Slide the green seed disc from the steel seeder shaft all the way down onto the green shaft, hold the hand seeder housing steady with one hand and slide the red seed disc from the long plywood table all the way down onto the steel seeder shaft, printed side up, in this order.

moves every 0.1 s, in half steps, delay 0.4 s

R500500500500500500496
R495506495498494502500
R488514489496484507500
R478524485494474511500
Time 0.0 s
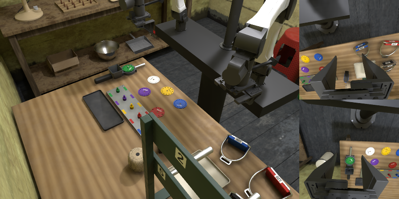C544 R494658547500600500551500414075 L582659414501600499550499413075

R475530481491466513500
R472532478489462514500
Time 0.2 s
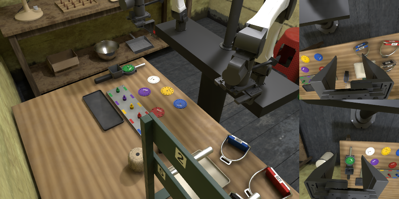C544 R494658547500600499550499414071 L582659414501600499550499413075

R470534476487462514500
R470534476487462514500
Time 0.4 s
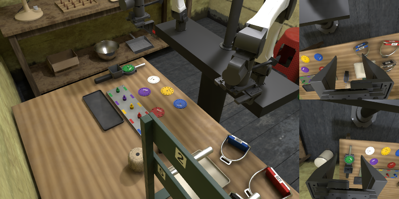C544 R492660546496600497557499418071 L582659414501600499550499413075

R471534474485460513500
R471534474485460511500
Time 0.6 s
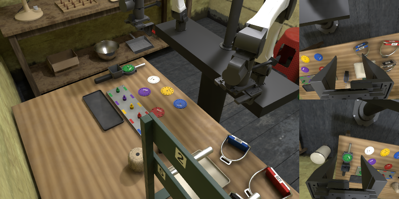C544 R489663544493599492567499426071 L582659414501600499550499413075

R475534472484460509500
R475534472482462509500
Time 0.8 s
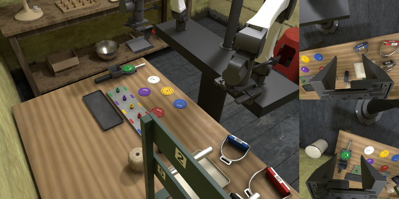C544 R486666541489599487575499434071 L582659414501600499550499413075

R475536474482462507500
R472536476482462507500
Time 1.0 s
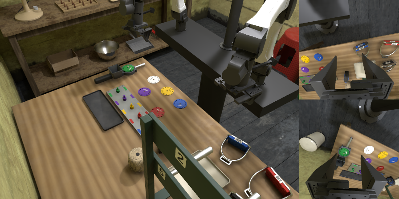C544 R483669539487597481583500444071 L582659414501600499550499413075

R472536476483462505500
R474536476483460505500
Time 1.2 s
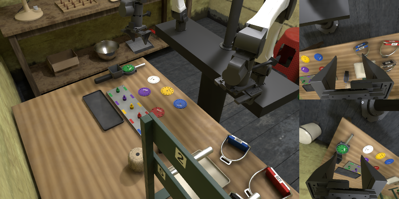C544 R481671537487596475588500453071 L582659414501600499550499413075

R474536476483460503500
R474538476481462502500
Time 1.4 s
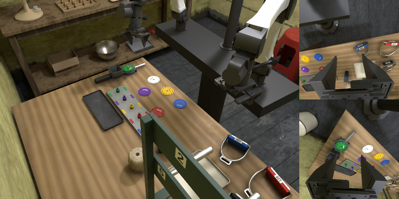C544 R479674534488594468593500464071 L582659414501600499550499413075

R476538477482462500500
R474538476480462498500
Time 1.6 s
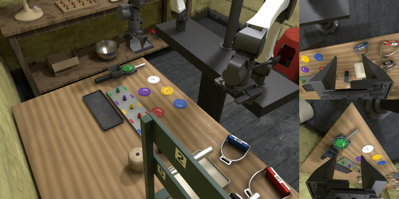C544 R475678531491591460598500479071 L582659414501600499550499413075

R474538476480462498500
R478540479484470499500
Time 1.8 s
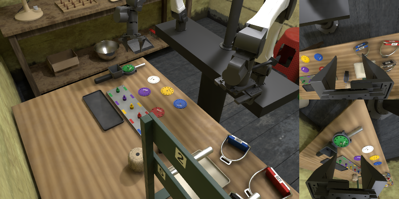C544 R473681529496589454600500492071 L582659414501600499550499413075

R485544485490478500500
R491536492494488499500
